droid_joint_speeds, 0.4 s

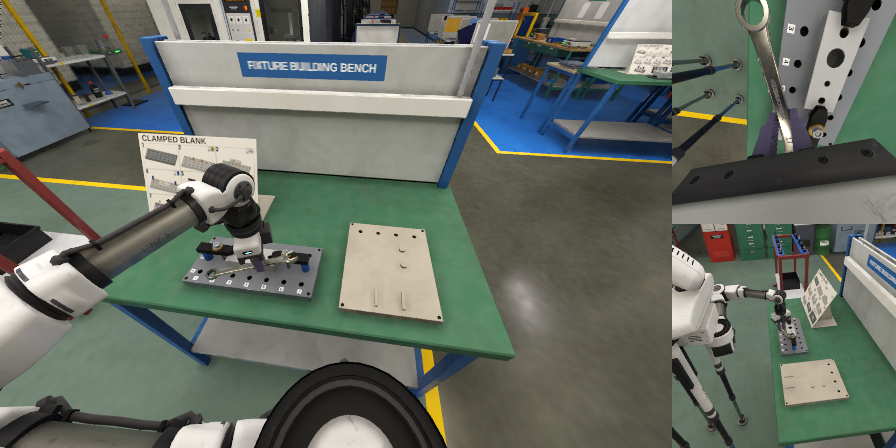R joints -102 103 82 124 -106 -89 -135, 547 238 109, 0 0 -100, 92 38 0, 18. Torso joints 640. Base. Head 8 44. Camera 251 11 555, 71 10 -70, 14 -99 0

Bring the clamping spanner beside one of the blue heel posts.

[-0.10, -0.05, 0.10, -0.57, 0.08, -0.07, 0.40, 1.00, -0.002, 0.000, 0.000, 0.000, 0.00, 0.00]
